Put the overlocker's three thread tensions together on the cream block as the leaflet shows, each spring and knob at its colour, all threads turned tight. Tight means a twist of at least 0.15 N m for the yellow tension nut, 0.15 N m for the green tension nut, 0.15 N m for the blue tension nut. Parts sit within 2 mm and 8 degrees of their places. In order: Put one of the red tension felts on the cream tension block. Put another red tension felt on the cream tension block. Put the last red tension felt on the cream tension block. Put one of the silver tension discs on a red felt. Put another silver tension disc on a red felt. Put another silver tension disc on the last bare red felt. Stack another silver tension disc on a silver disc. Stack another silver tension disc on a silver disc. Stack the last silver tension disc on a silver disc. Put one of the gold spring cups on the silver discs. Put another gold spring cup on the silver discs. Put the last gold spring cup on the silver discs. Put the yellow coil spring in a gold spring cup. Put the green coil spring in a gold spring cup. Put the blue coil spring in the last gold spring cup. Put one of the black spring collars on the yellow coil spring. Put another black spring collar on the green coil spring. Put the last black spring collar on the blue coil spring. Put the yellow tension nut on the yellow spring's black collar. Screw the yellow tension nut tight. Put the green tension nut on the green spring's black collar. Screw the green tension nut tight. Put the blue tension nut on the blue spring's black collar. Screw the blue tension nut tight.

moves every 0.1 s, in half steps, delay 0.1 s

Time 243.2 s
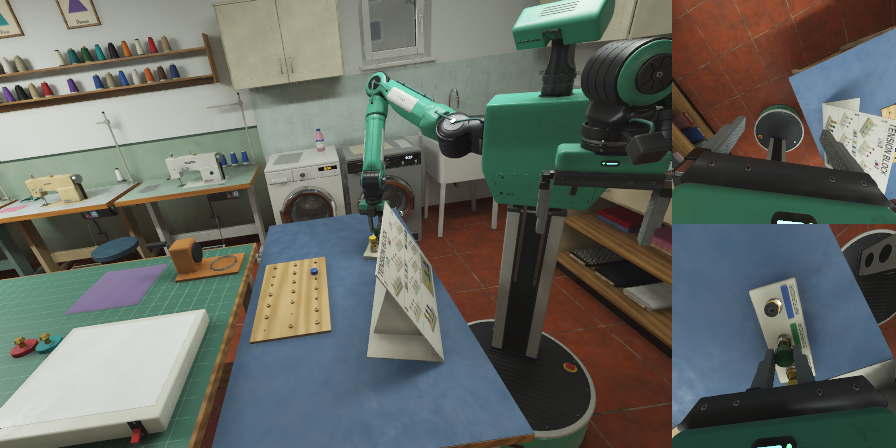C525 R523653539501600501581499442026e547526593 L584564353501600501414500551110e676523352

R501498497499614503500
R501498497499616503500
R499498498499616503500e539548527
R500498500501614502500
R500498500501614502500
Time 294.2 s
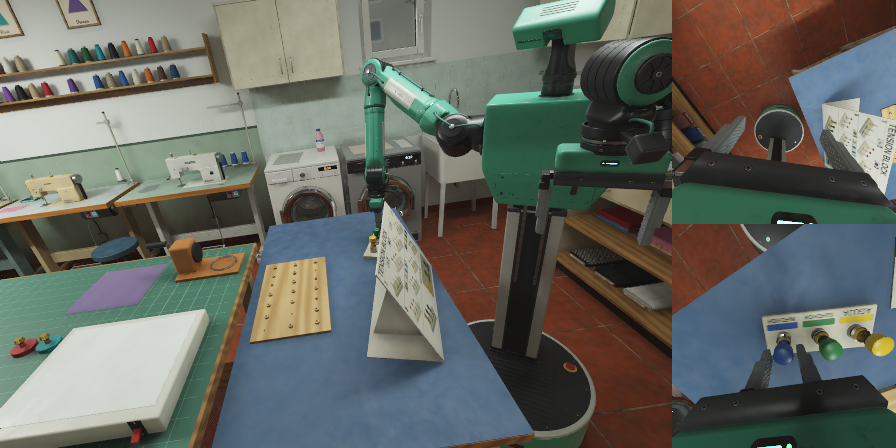C525 R528653554501600501495501400036e537508578 L584564353501600501414500551110e676522352

R501498502500386500500
R503498501500386500500
R502500499500386500500
R503500501500386500500e482500482
R503498501500386500500e495500496
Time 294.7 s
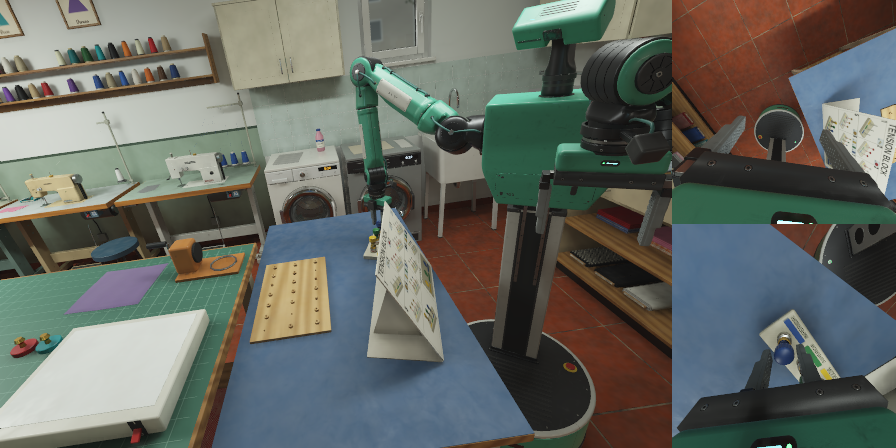C525 R528653554501600501589500455036e528506569 L584565353501600501414500551110e676522352

R503498501500386500500e500500500
R503498501500386500500e497500499
R503498501500386500500e497500499
R503498501500384500500e497500499
R503500501500384500500e496502497
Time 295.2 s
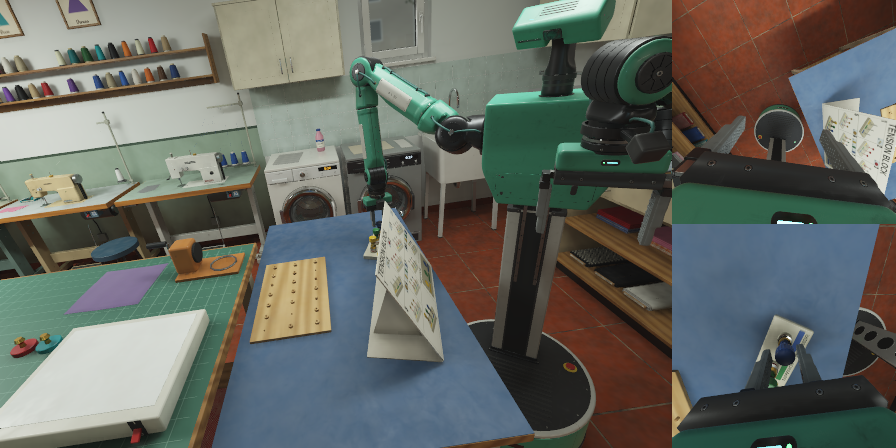C525 R528653554501600501584499555036e529506569 L584564353501600501414500551110e676522352

R503498501500386500500e496502497
R503498501500386500500e496500497
R503498501500384500500e495500496
R503500501502386499500e495502494
R503498501502394499500e495500494
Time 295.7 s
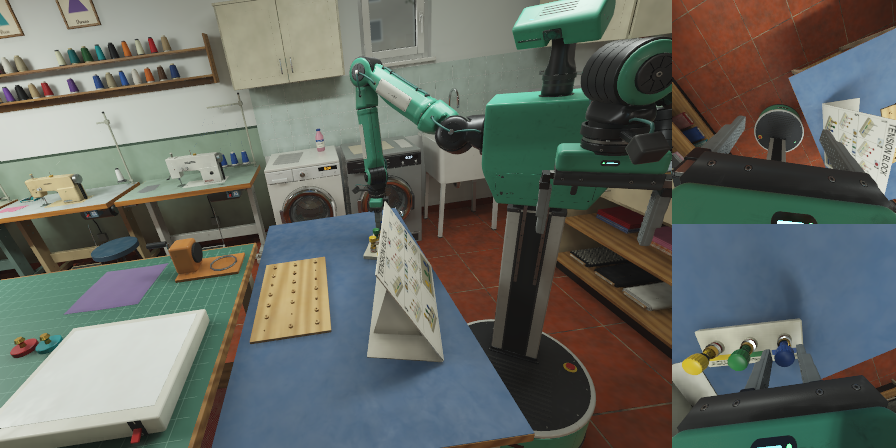C525 R528653554501600501506499600036e528506569 L584565353501600501414500551110e676522352

R502498499500432500500
R503498501500472500500
hold
hold
R503498501500502500464
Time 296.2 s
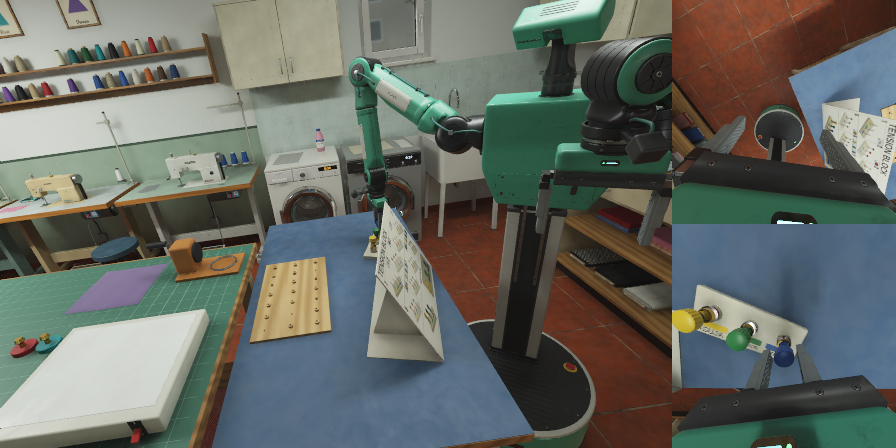C525 R528653554501600501475500597036e528506568 L584564353501600501414500551110e676522352

hold
hold
hold
R503498501500508500500
R503498501501546502500
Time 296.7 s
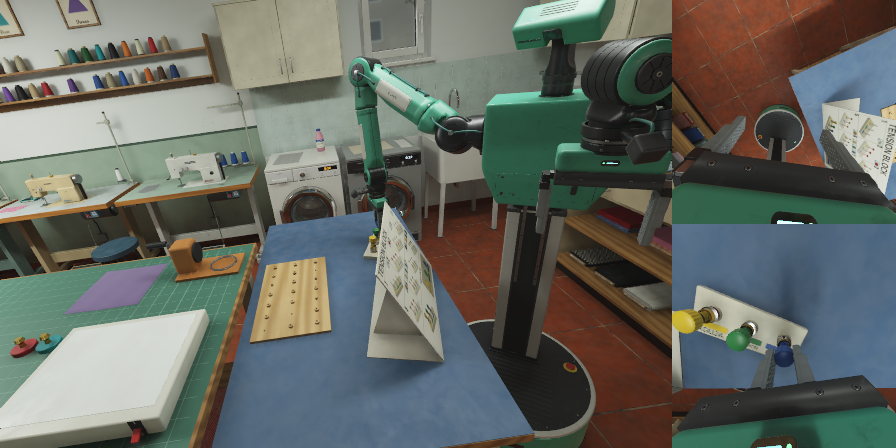C525 R528653554501600501478500597026e528506568 L584564353501600501414500551110e676522352

R503498501499588503500
R503498501498610501500
R504498500498614501500
R504498500498616501500
R504498498498614501500
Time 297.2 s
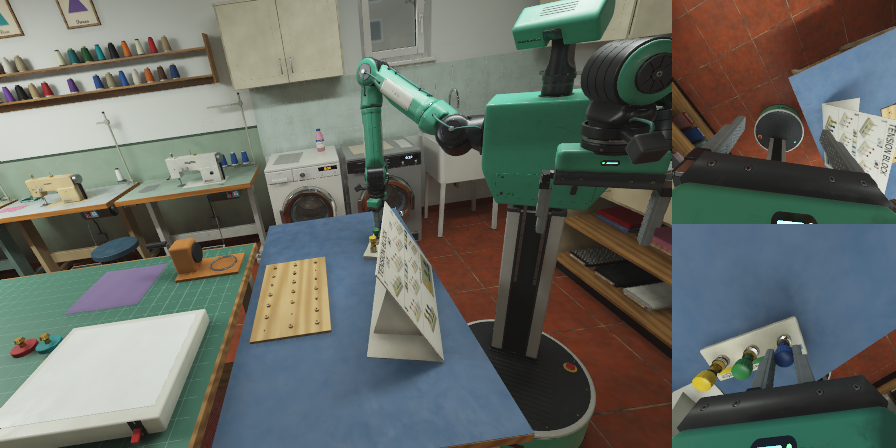C525 R528653555501600501564499576026e538509579 L584564353501600501414500551110e676522352

R504498498498614501500
R504498498499614503500
R504500498499614503500
R503500496498614501500
R503500496498616501500e541530531
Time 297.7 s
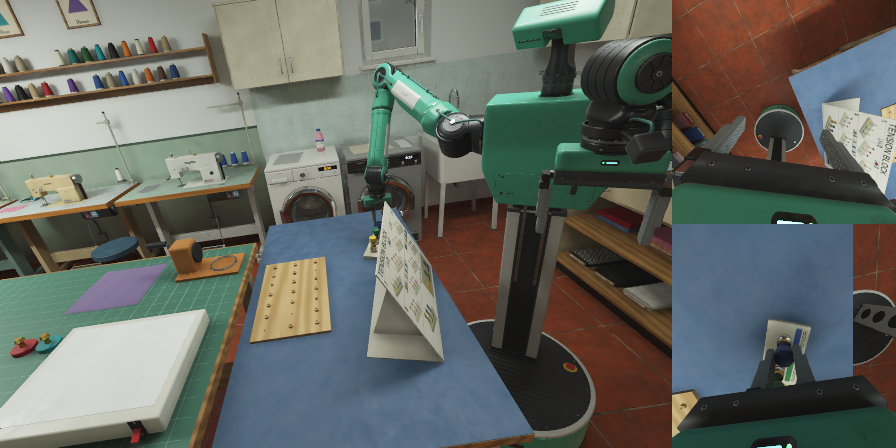C525 R528653555501600501598499482026e554517593 L584564353501600501414500551110e676522352

R501500497499614503500e513512511
R501500497499614503500e502504504
R501498497499614503500e497500499
R499498498501614502500e504506503
R499498498501614502500e501504502
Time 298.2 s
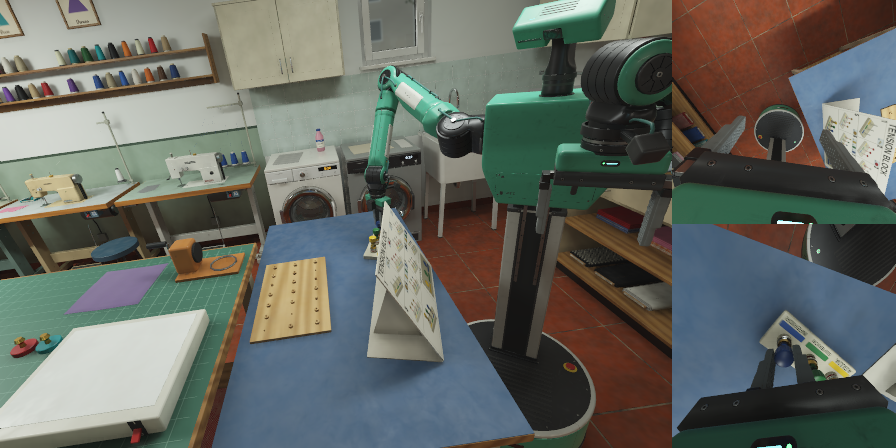C525 R528653554501600500534500406026e556519594 L584565353501600501414500551110e676522352

R499498498501614502500e501504502
R498498501501614502500e498502501
R498498501501616502500e495500498
R498498501501616502500e497500499
R499498503501616502500e496500497
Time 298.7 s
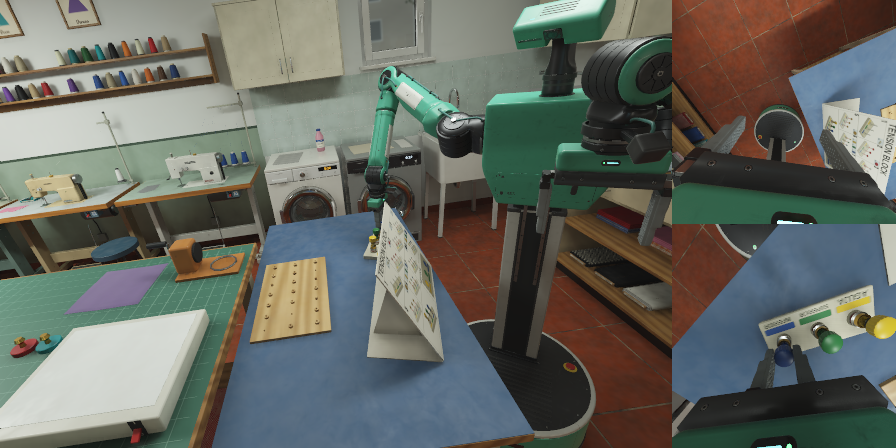C525 R528653554501600500437501422027e556519594 L584565353501600501414500551110e676522352

R501498502501618502500e501504502
R503498501500616500500e505508504
R502498499500618500500
R503498501500618500500
R503498501498610501500
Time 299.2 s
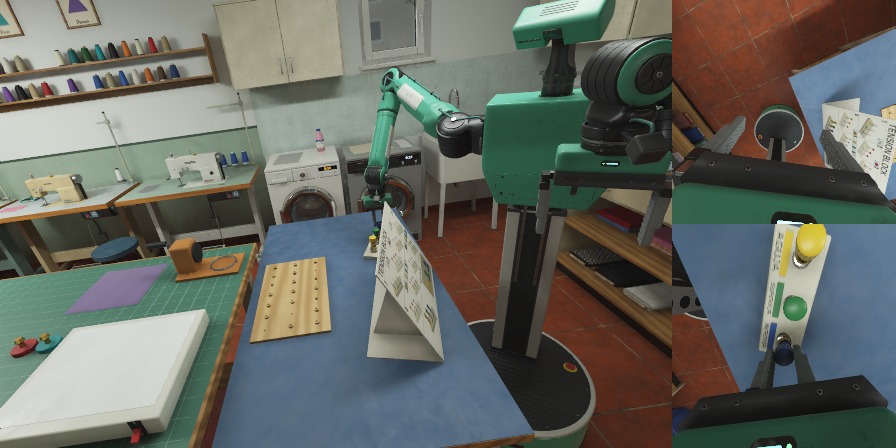C525 R528653554501600501401501516026e562524598 L584565353501600501414500551110e676522352

R503500501498570501500
R503498501500528500500
hold
hold
R503498501500502500519
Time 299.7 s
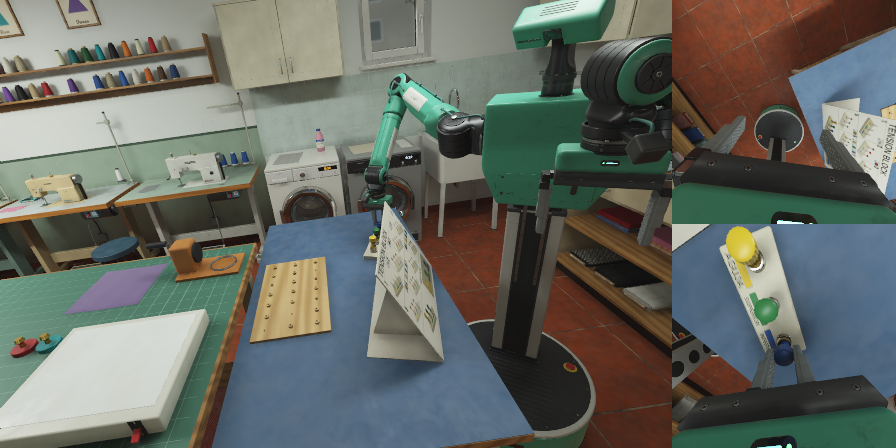C525 R528653554501600500411500545026e567527601 L584565353501600501414500551110e676522352

hold
R503498501500500500500
hold
R503496501
R503482501
R502464499500498500500
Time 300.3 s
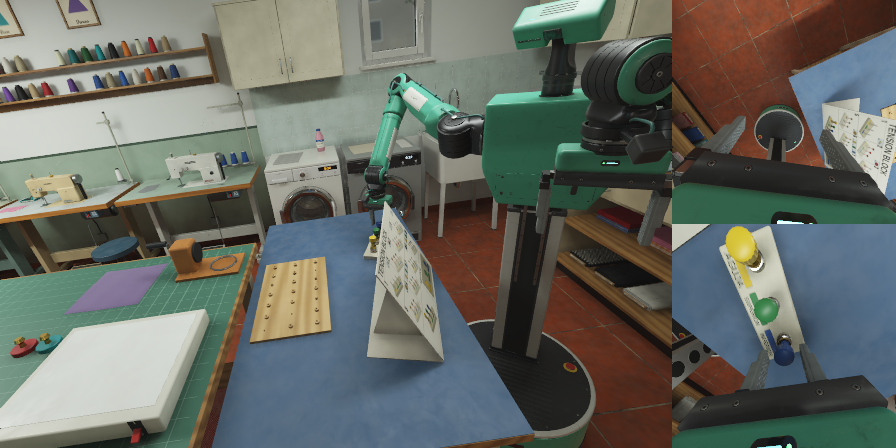C525 R528653554501600500411501546045e567526600 L584564353501600501414500551110e676522352

R503448496500486500500
R501440493501474502500e501434472
R499434489500466500500e485408454
R497430486500462500500e475396439
R497434486500464500500e481404438
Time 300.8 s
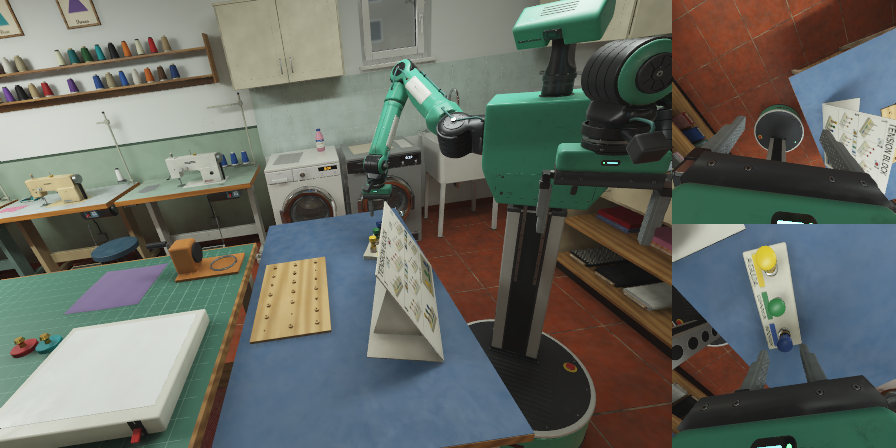C525 R527638552501600501404501527045e567507591 L584564353501600501414500551110e676522352

R496442488500468500500e480410431
R500454491498474501500e461408410
R499466494498482501500e443412394
R498482496e455446426
R499494498500496500500
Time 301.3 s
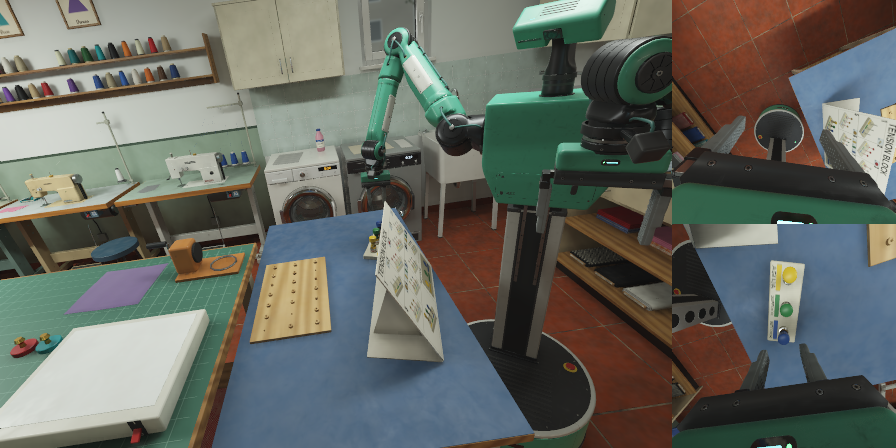C525 R526626550501600501400501504045e557486570 L584564353501600501414500551110e676522352

hold
hold
hold
hold
hold
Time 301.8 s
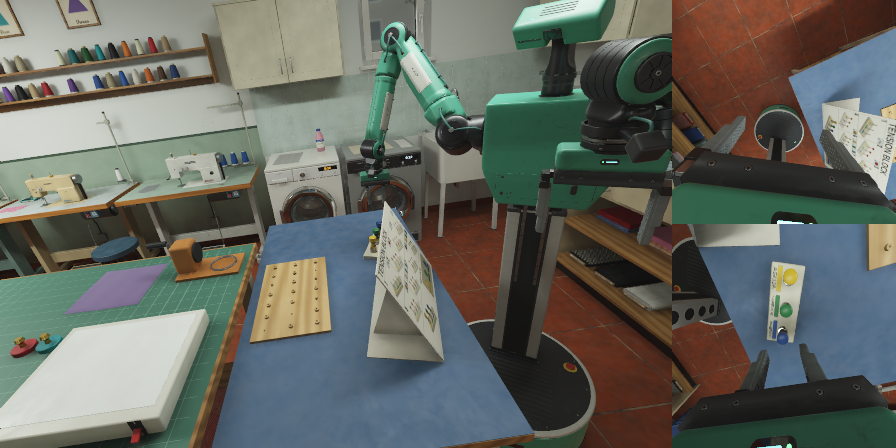C525 R526626550501600501400501504045e557485570 L584564353501600500414500551110e676522352

R504500498
hold
hold
hold
hold
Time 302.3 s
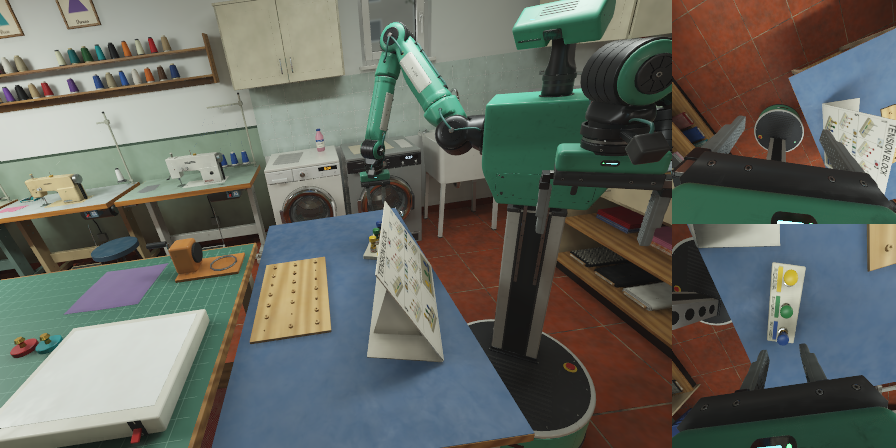C525 R526626549501600501400501503045e557485569 L584564353501600501414500551110e676522352

hold
hold
hold
hold
hold
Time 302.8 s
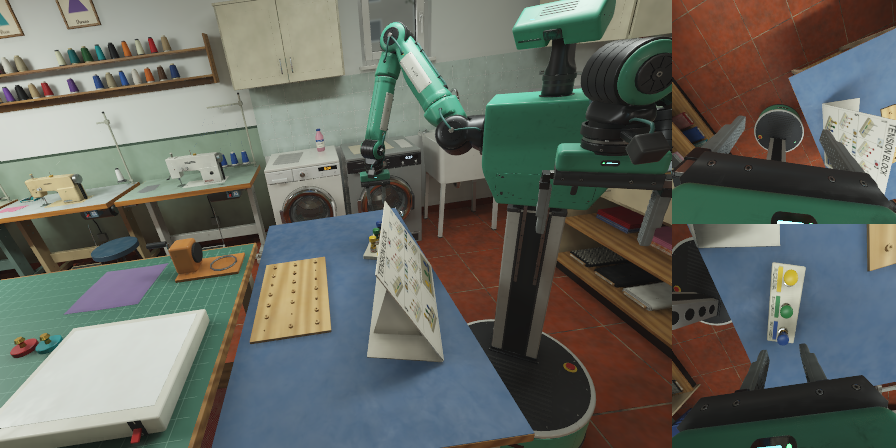C525 R526626549501600501400501504045e557485569 L584564353501600501414500551110e676522352

hold
hold
hold
hold
hold
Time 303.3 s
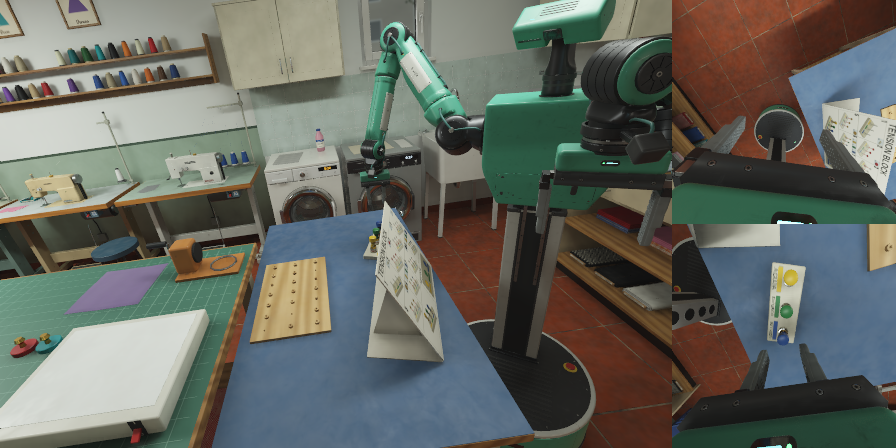C525 R526626549501600501400501504045e557485569 L584564353501600501414500551110e676522352

done
